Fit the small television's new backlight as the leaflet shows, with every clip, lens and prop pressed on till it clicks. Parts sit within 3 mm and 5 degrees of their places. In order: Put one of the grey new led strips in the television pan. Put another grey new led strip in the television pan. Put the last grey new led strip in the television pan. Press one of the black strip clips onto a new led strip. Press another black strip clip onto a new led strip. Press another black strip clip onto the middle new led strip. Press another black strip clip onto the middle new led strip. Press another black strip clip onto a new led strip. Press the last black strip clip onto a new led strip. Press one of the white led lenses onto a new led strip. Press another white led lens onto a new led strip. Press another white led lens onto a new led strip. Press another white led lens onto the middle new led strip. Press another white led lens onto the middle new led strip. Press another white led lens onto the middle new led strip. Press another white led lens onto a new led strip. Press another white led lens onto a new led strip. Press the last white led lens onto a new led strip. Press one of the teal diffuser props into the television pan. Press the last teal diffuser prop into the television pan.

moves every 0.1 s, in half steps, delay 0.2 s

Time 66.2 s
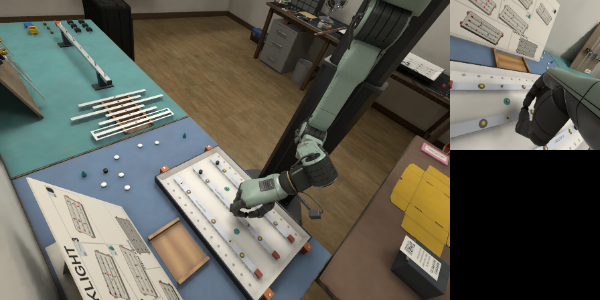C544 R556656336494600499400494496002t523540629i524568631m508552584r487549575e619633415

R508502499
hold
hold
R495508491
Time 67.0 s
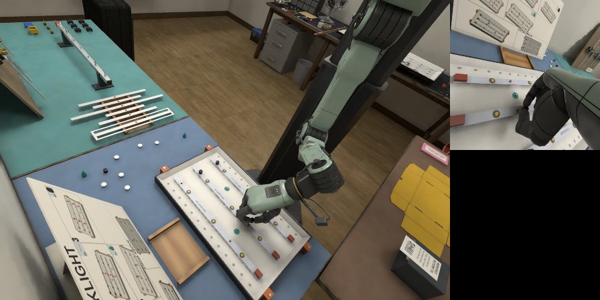C544 R559659333496600500400496496001t522540629i525568631m508552584r487549575e620633415

R498516499m500500498r500500498
R500514500
R500512500
hold
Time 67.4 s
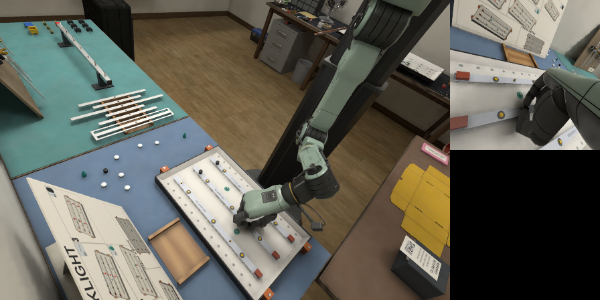C544 R558663332496600499400496495001t522540629i525568631m508552581r487549572e620633415

hold
hold
R500500500t500501500i500499500
R500498500t501500500i500499500
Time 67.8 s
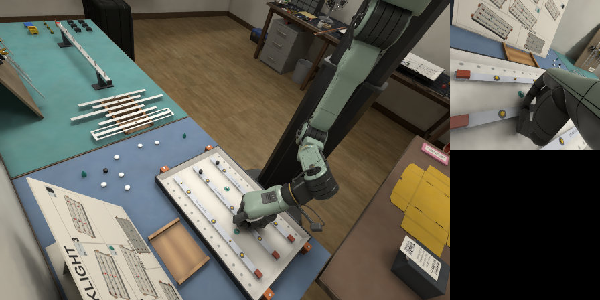C544 R558664332495600499400495495000t522541629i525568630m508552581r487549572e620633415

R500498500t500499500i500501500
R500496500
Rt500499500i500501500
R500496500t500499500i500501500
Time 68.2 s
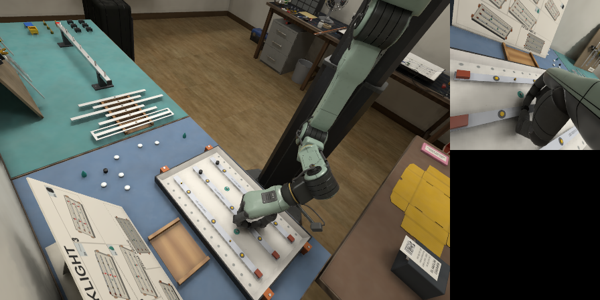C544 R558663332495600499400495495002t522539629i525569631m508552581r487549572e620633415

R500496500t500495500i499505500
R499494502i499507500m500500504r500499504
R495488506t500498500m500500506r500499506
R490482515500504500500t500501500m500500506r500499506
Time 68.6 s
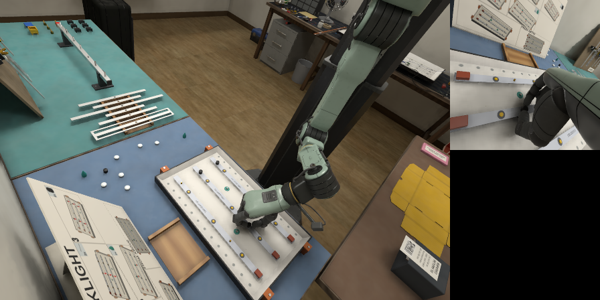C544 R558662332495600499400495495007t522536629i524572631m508552581r487549572e620633415

R477482538500516500500m499500504
R465484559500526500500r500500502
R458486571500534500500m500500502
R455486577502536501500
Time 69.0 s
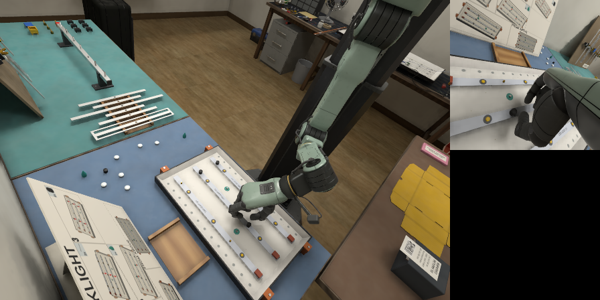C544 R555659338496600500400496504009t522536629i524577631m508552588r487548579e619633415

R456490573503534500500
R461492567503530500500
R470494550502518501500
R481496533
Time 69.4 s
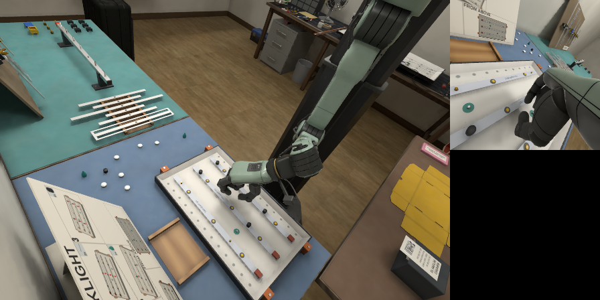C544 R545656354496600501404496529009t522536629i524577631m508552590r487548580e618633418

R491498518
hold
hold
hold
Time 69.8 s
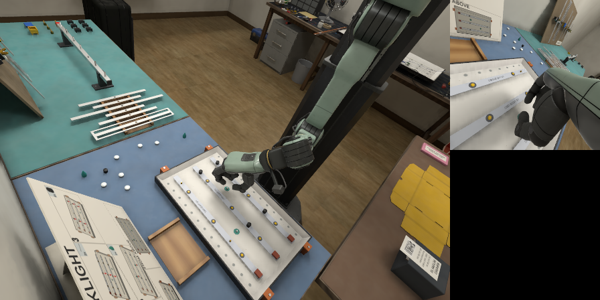C544 R542656361496600501406496534009t522536629i524577631m508552590r487548580e617634420

B503500500
B513500500
B526500500
B537500500
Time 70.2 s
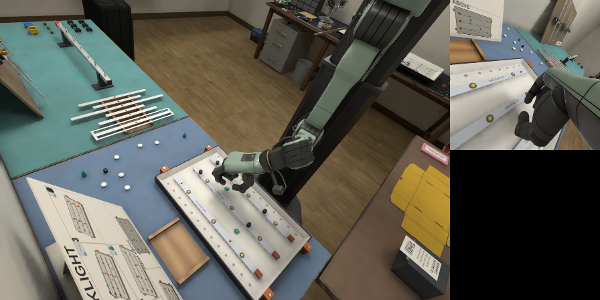C544 R541655360495600501406495534009t522536629i524577631m508552590r487548580e617634420

B546500499
B550500499
B551500499
B547500500
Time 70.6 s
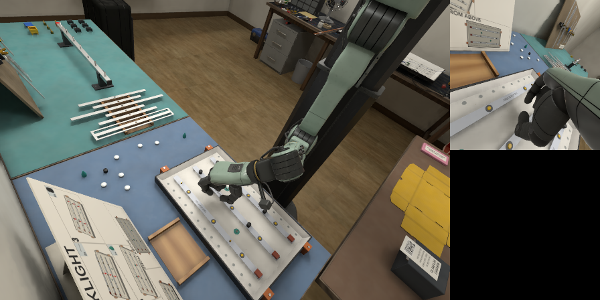C544 R529656346495600501406495534009t522536629i524577631m508552590r487548580e607634408

B539500500
B528500500
B516500500
hold
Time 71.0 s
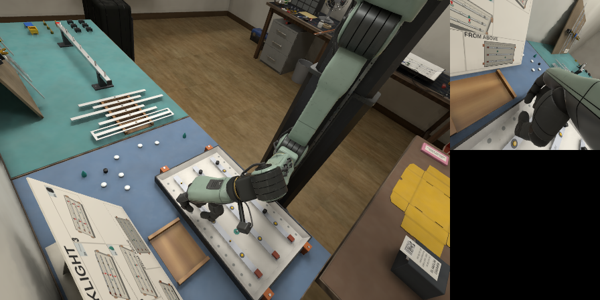C544 R517656332496600502406495534009t522536629i524577631m508552590r487548580e594634393

hold
hold
hold
hold
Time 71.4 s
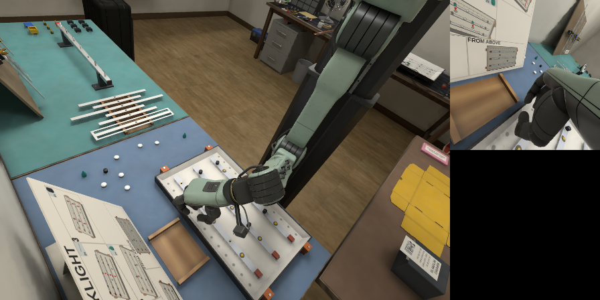C544 R515655331495600501406495534009t522536629i524577631m508552590r487548580e591634390

R488500506
R476500514
R457502525500504500500
R438504532500508500500
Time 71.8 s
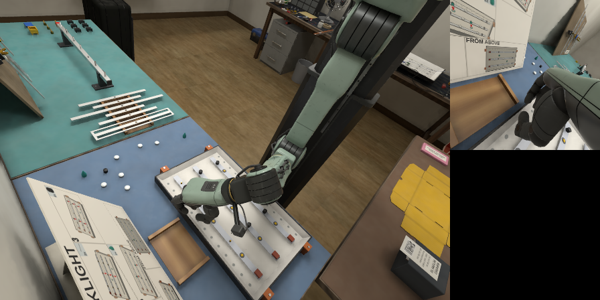C544 R513656331495600502406495534009t522536629i524577631m508552590r487548580e591634390

R423506538500514500500
R414504543500516500500
R410504545500516503500
R410504545500518503500
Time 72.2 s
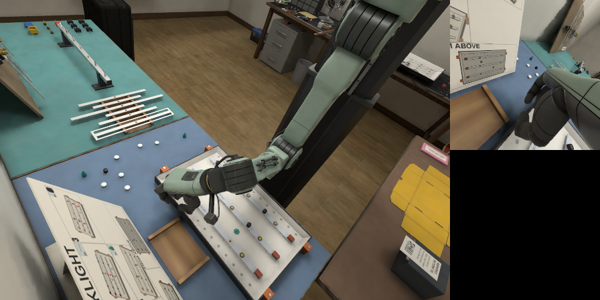C544 R499657339496600502409496541009t522536629i524577631m508552590r487548580e586633388

R411504546500518503500
R408504547500518503500
R408504547502518501500
R410504545502518501500
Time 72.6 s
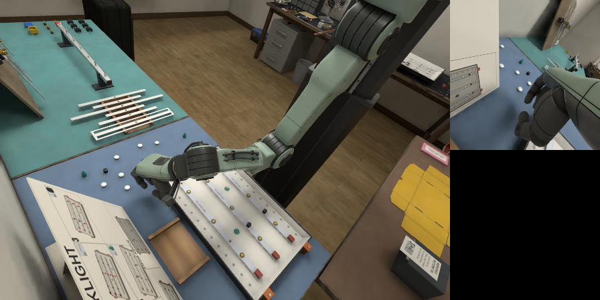C544 R479658349496600502415496552009t522536629i524577631m508552590r487548580e576630385

R410506545500516503500
R412506545500516503500
R420504541500512503500
R431504534500508503500
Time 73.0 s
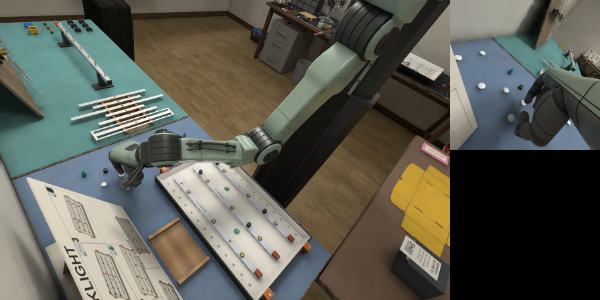C544 R459659359497600503422496563009t522536629i524577631m508552590r487548580e562625383

R453508524
R472508513
R488504506
hold
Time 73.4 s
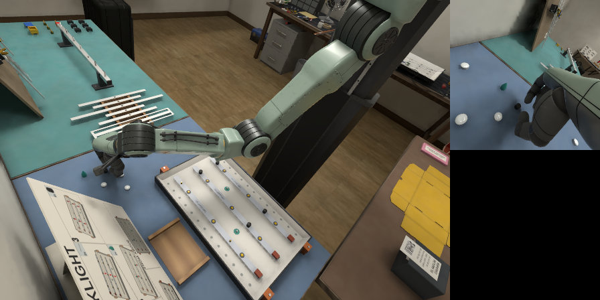C544 R446661366497600503426496567009t522536629i524577631m508552590r487548580e551619382

hold
hold
hold
R493510499
R486520502
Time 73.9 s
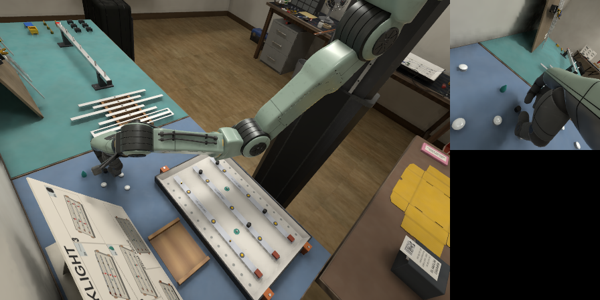C544 R445661367496600503426495567009t522536629i524577631m508552590r487548580e551619382

R489524501
R494522501t500501500i500498500
R497518500t500505500i500495500
R500512500i500495500
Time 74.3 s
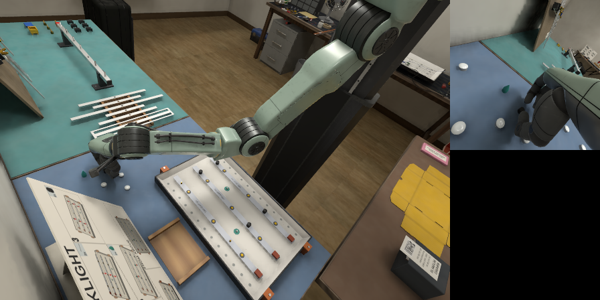C544 R443665367496600503426495567009t522536629i524577631m508552590r487548580e549618382

R500506500i500494500
Ri501494500
R500500500t500501500i501494500
Rt500499499i500499499m500500499
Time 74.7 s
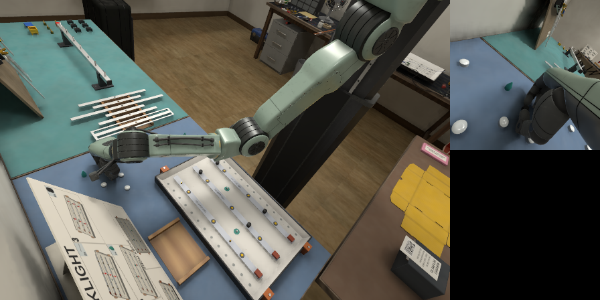C544 R443668367496600503426495567002t522540629i524571631m508552590r487548580e549618382

Rt501501498i500499498m500500497r500500497
Rt501504498i501497498m500500496r500500496
Rm500500496
Rm500500497r500501497
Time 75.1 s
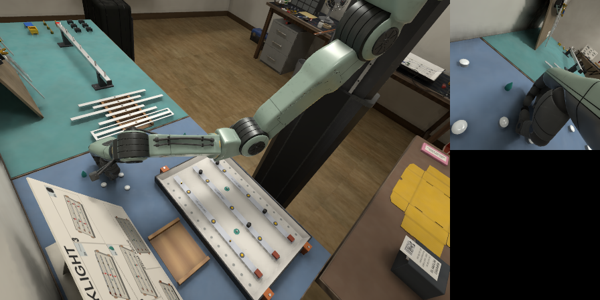C544 R443668367496600503426495567002t522539629i524569631m508552588r487548579e549618382

R500498500t500502500i500497499m500500497
R501488498
R507474498500498500500
R531466494500490500500i500498499
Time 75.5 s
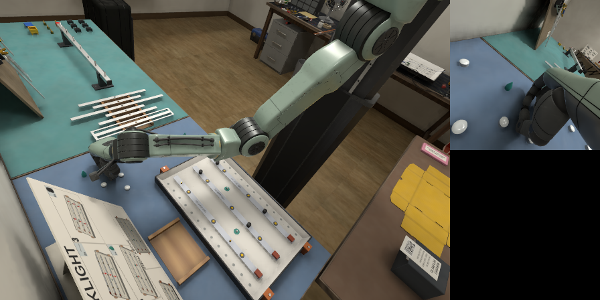C544 R443668367496600503426495567001t522540628i525568631m508552584r487549574e549618382

R556466488500480500500m500500501
R577474488500472500500
R588482489501468498500r500500501
R594490491500466497500
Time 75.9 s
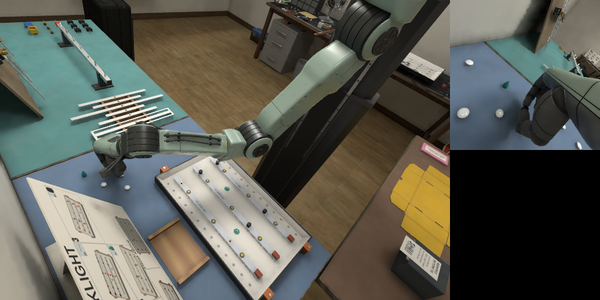C544 R449661365495600503421495561001t522540629i524568631m508552583r487549574e555622384

R598492497500464497500
R600494504501464498500m500500501
R600494506500464500500
R600494506498464499500
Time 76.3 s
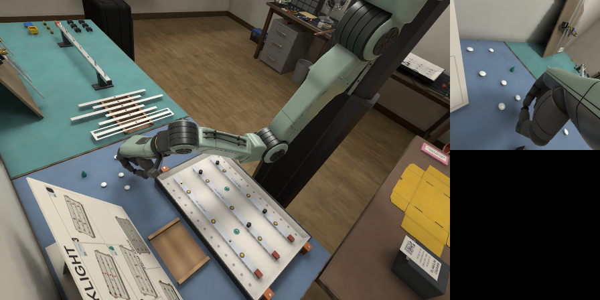C544 R469658363495600502408495538001t522540629i524568631m508552584r487549575e574631391

R597494507500466497500
R590496506500472497500
R580498506500480497500
R559502506501490498500
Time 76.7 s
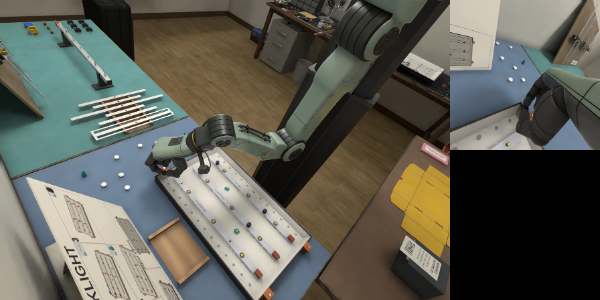C544 R491656365494600501401494513001t522540629i524568631m508552584r487549575e595635402

R537506505
R518506499
hold
hold
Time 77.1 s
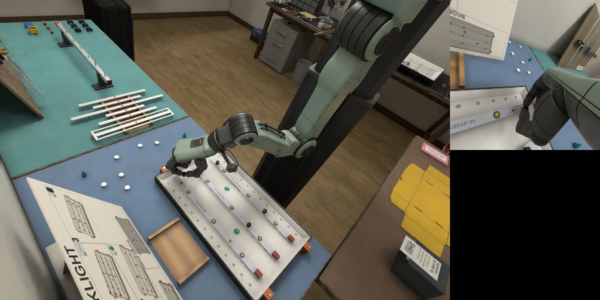C544 R504656366494600501400494503001t522540629i524568631m508552584r487549575e606635408

hold
R495508493
R490516487t501504499i501497499m500500499
R489520486m500500498r500500499
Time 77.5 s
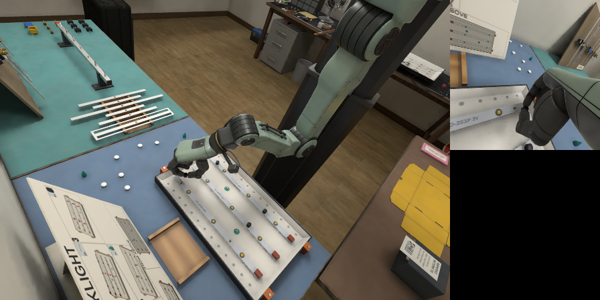C544 R505657365495600501400495503001t522540629i524568631m508552584r487549575e607635408

R492520488r500500498
R497518495m500501498
R501516498r500500498
R502514501
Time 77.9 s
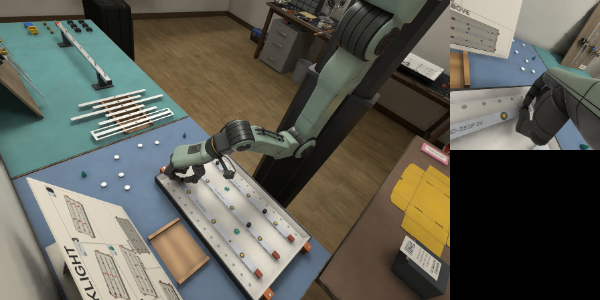C544 R503661363495600501400495503000t522541629i525568631m508552583r487549574e605635408

R500510500
hold
hold
hold
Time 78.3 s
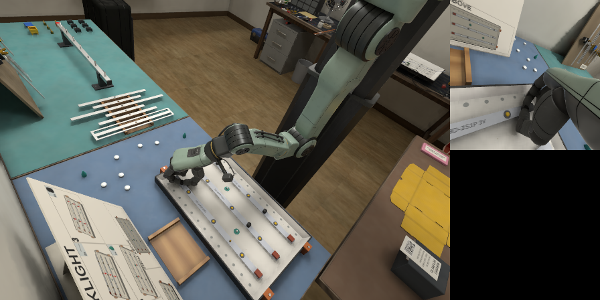C544 R503663363495600501400495503001t522541629i525568631m508553582r487549572e606635408

R500502500t500501499i500498499
R500500500t500501500i500499500
R500498500t500499500i500501500
R500496500
R500496500t500499500i500501500
R500496500t500499500i500501500
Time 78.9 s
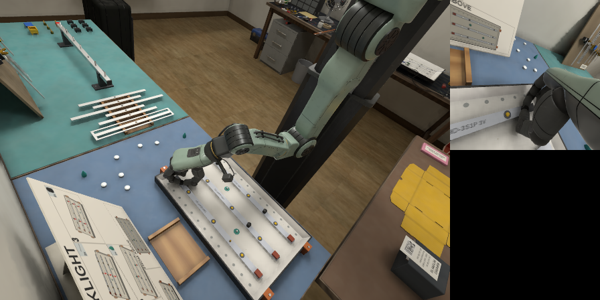C544 R503663362495600501400495503002t522540629i525569631m508553582r487549572e606635408

R500496500t500495500i499506500
R500494500t500495500i499507499m500499504r500499504
R497484500t500497500m500499506r500499505
R491474498500498500500m500500506r500499506
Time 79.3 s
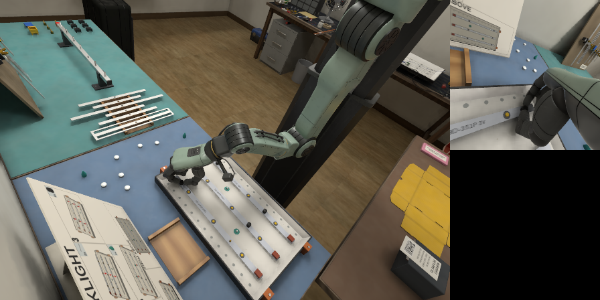C544 R503663362495600501400495503005t522538629i525571631m508553582r487549572e606635408

R466472491500490500500t500501500
R440474485500480500500m500500502r500500502
R421482480500472500500
R411490477500468500500
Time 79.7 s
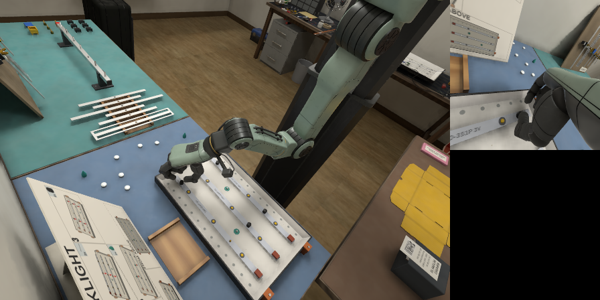C544 R500658362495600500400495500011t522535629i524577631m508553588r487548578e602635405

R409494476500466500500r500500501
R410498474500464500500
R411500470499464502500
R414498464499464502500
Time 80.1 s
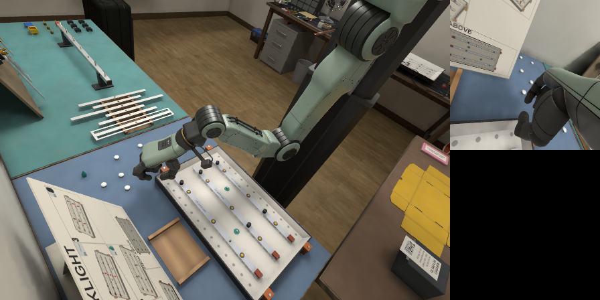C544 R481655357496600500403496476010t522536629i524577631m508552589r487548579e585634398

R417498456499464502500
R422500450499464502500
R424500444499464502500
R428498439499466502500
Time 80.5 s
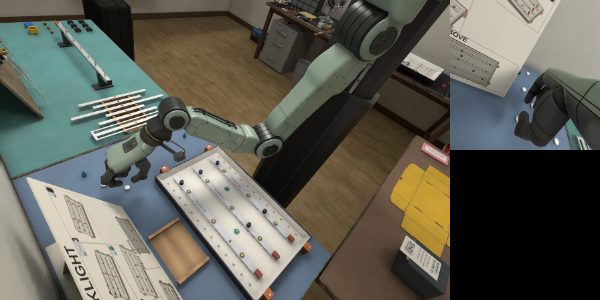C544 R462655349497600499413496450010t522536629i524577631m508552589r487548580e565628393

R435500440497468503500
R444504442497468503500
R449508446499476502500
R452514448499484502500
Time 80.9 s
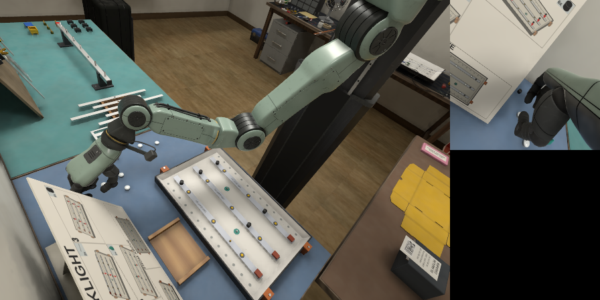C544 R446655336497600498429496429010t522536629i524577631m508552589r487548580e546617388

R463522457499492502500
R480528476
R495526491499500502500
hold
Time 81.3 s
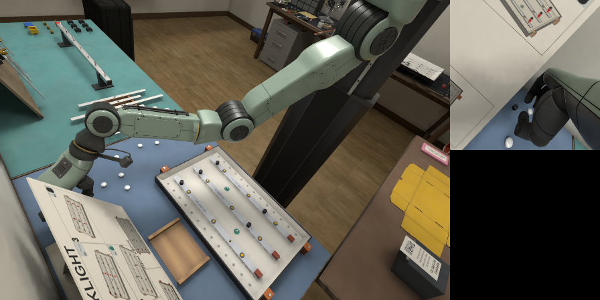C544 R435658325498600497440496420010t522536629i524577631m508552589r487548580e532605382

R501502498
hold
hold
R502510491
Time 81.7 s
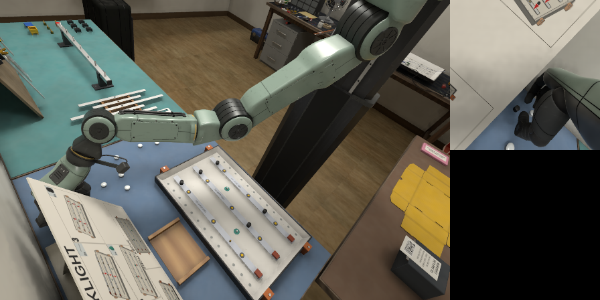C544 R435661324497600497440496420010t522536629i524577631m508552589r487548580e532604381

R503520484
R503524487
R502524491t500501500i500498500
R503520497t500505500i500495500
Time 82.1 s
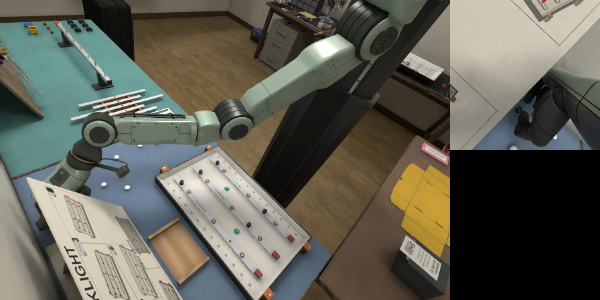C544 R435663322497600497440496420010t522536629i524577631m508552589r487548580e532604380

R500514500
R500508500i500495500
Ri501495500
Ri501495500
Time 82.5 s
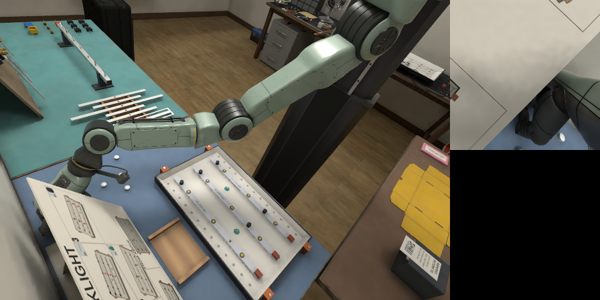C544 R435668321497600497440496420004t522539629i524573631m508552589r487548580e531603380

Rt500498499i500499499
Rt500501499i500499499m500500498r500500498
Rt501501498i500500499m500500497r500500497
Rt500503499i500498500m500500496r500500496
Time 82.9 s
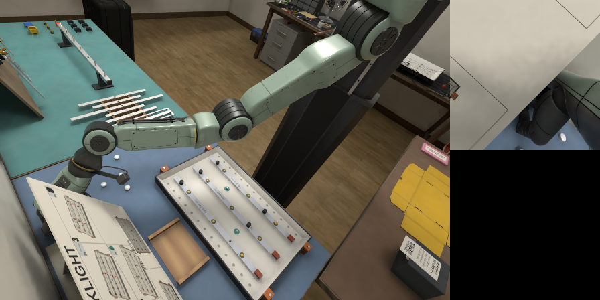C544 R435668321497600497440495420002t522539629i525569631m508552589r487548580e531603380

Rm500500496r500500497
R500498500t500502500r500501497
R500486503
R501472508
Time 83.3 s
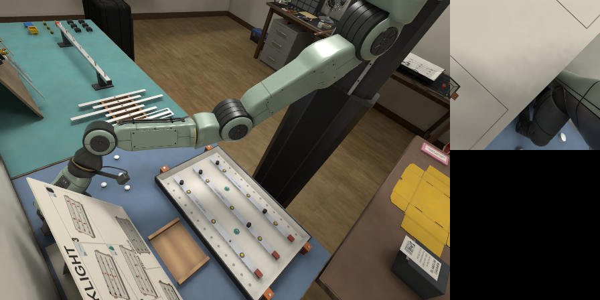C544 R435668321497600497440495420001t522540628i524569631m508552585r487548576e531603380

R503462531500502500500
R507460555500506500500
R524472566500512500500
R543488565501516498500m500500501r500500501
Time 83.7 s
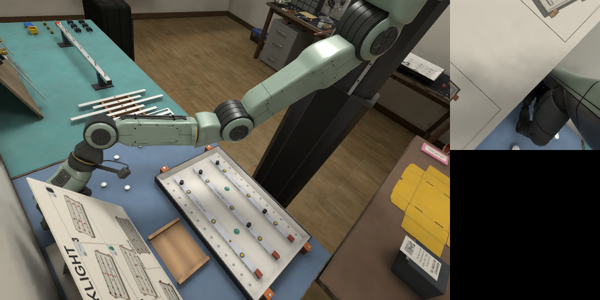C544 R435663324496600497439495421001t522540628i524569631m508552583r487549574e533605382

R555498565500516497500
R565500563500518497500
R578500560501520498500
R592500546501520498500
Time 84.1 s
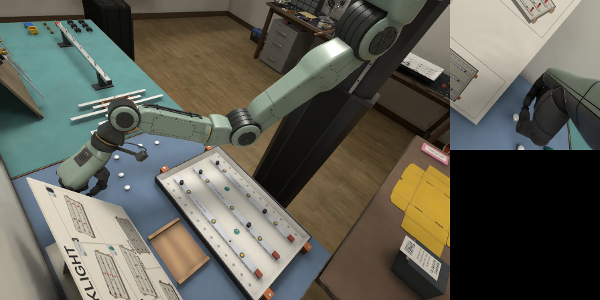C544 R443659339496600496431495428001t522540628i524569631m508552584r487549575e545617389

R603500529501522498500
R609500508501522498500
R609500493501522498500
R607500479501522498500
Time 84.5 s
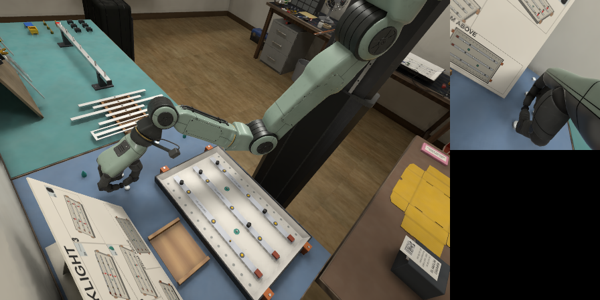C544 R463658349495600497421494440001t522540629i524569631m508552584r487549575e566628395

R606498467500520497500
R605498462500520497500
R602498459501522498500
R602498459501522498500
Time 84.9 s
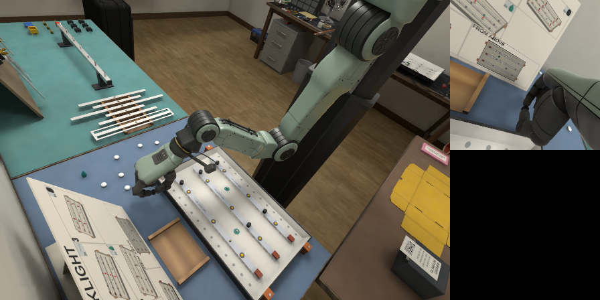C544 R486658345495600497412494454001t522540629i524569631m508552584r487549575e586634398

R602498459500522497500
R598500461500520497500
R595498461500518497500
R593498462500518497500
